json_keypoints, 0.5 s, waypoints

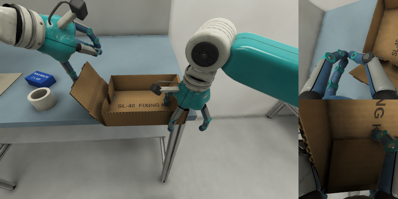R 402 -99 9, 9 2 -100, 73 -68 5, 106, tips 0 -60 123, 60 0 123, 0 59 123, -60 0 123. L 483 136 166, 69 -43 -58, -57 -81 -9, 5, tips 0 9 124, 9 0 124, 0 -9 123, -100 0 105. Base. Head 0 46. Camera 156 0 325, 70 0 -72, 0 -100 0
{"right": {"points": [391.5, -101.7, 128.8, 356.2, -56.0, 6.3, 447.9, -142.1, 12.4], "thumb": [0.0, -59.8, 123.1], "index": [60.2, 0.0, 122.7], "middle": [0.0, 59.5, 123.1], "ring": [-59.7, 0.0, 123.1]}, "left": {"points": [399.6, 186.9, 235.3, 475.8, 125.8, 164.5, 489.9, 145.9, 166.7], "thumb": [0.0, 8.9, 123.5], "index": [8.8, 0.0, 123.6], "middle": [0.0, -9.2, 123.3], "ring": [-99.6, 0.0, 105.2]}, "base": [0.0, 0.0, 0.000], "head": [0.000, 0.800]}

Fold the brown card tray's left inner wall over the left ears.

{"right": {"points": [393.1, -102.1, 124.6, 356.0, -58.5, 1.8, 447.5, -144.8, 8.0], "thumb": [0.0, -59.3, 123.0], "index": [49.3, 0.0, 124.8], "middle": [0.0, 59.2, 122.9], "ring": [-60.1, 0.0, 123.0]}, "left": {"points": [406.6, 107.5, 235.8, 490.6, 57.3, 165.2, 501.8, 78.2, 167.8], "thumb": [0.0, 8.8, 123.5], "index": [8.2, 0.0, 123.3], "middle": [0.0, -8.7, 122.7], "ring": [-99.4, 0.0, 105.5]}, "head": [-0.002, 0.801]}
